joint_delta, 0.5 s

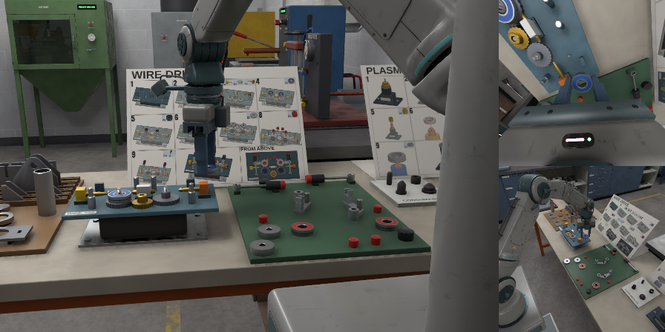R joints -32 44 -13 82 11 56 -51, 604 244 109, 0 0 -100, 93 -38 0, 38. Torso joints 541. Base. Camera -304 320 358, 95 -17 -27, -17 -98 -1

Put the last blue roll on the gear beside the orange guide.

R417479508526492496590490 B500500500
